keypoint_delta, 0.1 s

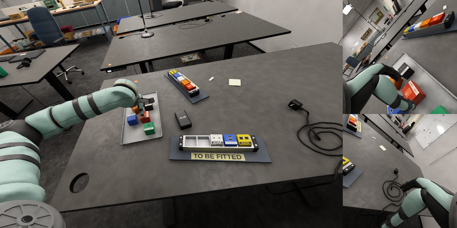R 389 321 134, 0 100 0, 42 0 91, 81, tips 13 -10 103, 18 89 104, 3 90 105. L -189 432 441, 0 100 0, 18 0 -98, 61, tips 13 -2 105, 18 -76 106, 4 -76 106. Base. Camera 501, -10 73 68, 99 13 0

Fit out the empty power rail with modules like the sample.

R500500500 L501516500500500508502500491t500495500i500503500m500505500 B500500500
